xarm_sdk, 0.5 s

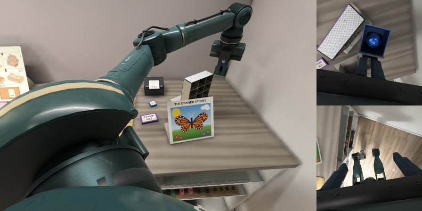R 403 -106 351, 0 0 -100, 0 -100 0, 110. L 595 375 235, 13 6 -99, 49 -87 1, 10. Base. Head 57 40. Camera 76 71 505, 42 64 -65, 84 -55 0
right.set_servo_cartesian([403.0, -105.9, 351.1, -180.0, 0.0, -0.1])
right.set_gripper_position(850)
left.set_servo_cartesian([595.2, 375.2, 234.6, 179.6, -8.1, 29.2])
left.set_gripper_position(75)
base.move(0.0, 0.0, 0.0)
head.move(56.6, 40.4)

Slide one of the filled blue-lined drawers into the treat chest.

right.set_servo_cartesian([403.1, -105.9, 351.0, -179.9, 0.0, -0.1])
left.set_servo_cartesian([604.8, 356.0, 213.7, 179.6, -8.0, 47.0])
left.set_gripper_position(0)
